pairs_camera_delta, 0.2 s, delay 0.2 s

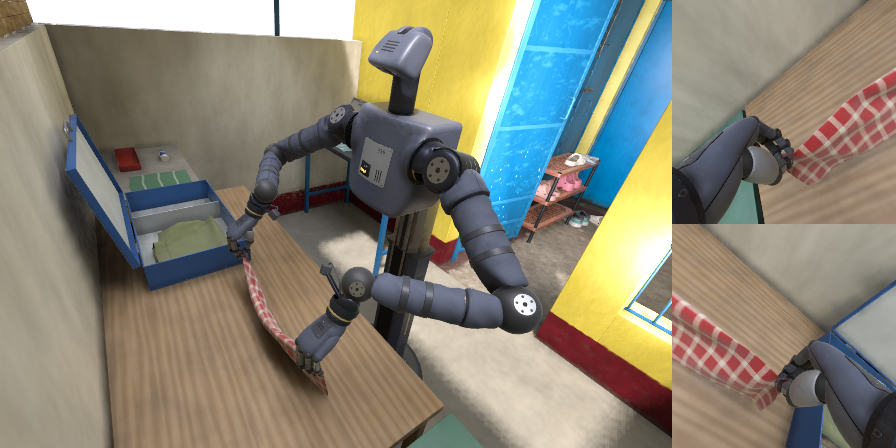R -299 98 1067, -1 83 56, -84 30 -46, 0, tips 18 47 122, 16 60 126, 4 50 124, -13 49 122, -28 51 109. L -50 311 751, -1 83 56, 84 -30 46, 0, tips 18 -46 121, 24 -58 126, 4 -53 123, -13 -51 122, -27 -53 110. Base. Camera 806, 7 -85 -52

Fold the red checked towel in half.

R: position x=-23 y=+36 z=+6 rotation rx=+1.9 ry=+1.9 rz=-2.9 thumb thumb_x=+1 thumb_y=+23 thumb_z=-12 index index_x=+4 index_y=-23 index_z=-9 middle middle_x=+1 middle_y=-5 middle_z=-2 ring ring_x=+0 ring_y=+0 ring_z=+0 little little_x=+0 little_y=+0 little_z=+0 | L: position x=-22 y=+36 z=+7 rotation rx=+1.9 ry=+1.9 rz=-2.9 thumb thumb_x=+1 thumb_y=-22 thumb_z=-12 index index_x=-4 index_y=+19 index_z=-8 middle middle_x=+0 middle_y=+4 middle_z=-3 ring ring_x=+0 ring_y=+0 ring_z=+0 little little_x=+0 little_y=+0 little_z=+0 | base forward=+0 left=+0 turn_left=+0.0
